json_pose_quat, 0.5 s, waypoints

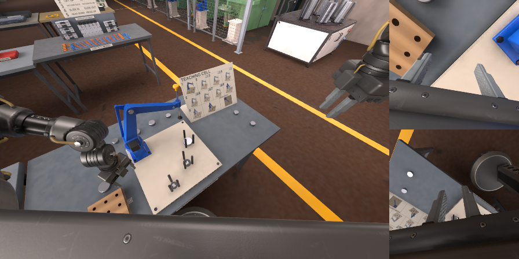R 420 -390 402, 0 0 -100, -100 4 0, 28. L 310 324 71, 0 0 -100, 91 -41 0, 80. Base. Head 2 52. Camera 125 2 673, 61 2 -79, 3 -100 0
{"right": {"position": [0.420, -0.390, 0.402], "rotation": [0.000, -0.694, 0.720, -0.001], "gripper": 0.028}, "left": {"position": [0.310, 0.324, 0.071], "rotation": [0.002, 0.841, 0.541, 0.001], "gripper": 0.080}, "base": [0.000, 0.000, 0.000], "head": [0.031, 0.916]}

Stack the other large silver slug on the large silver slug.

{"right": {"rotation": [0.000, -0.694, 0.720, -0.002]}, "left": {"position": [0.278, 0.456, 0.040], "rotation": [0.000, 0.781, 0.625, 0.000]}}
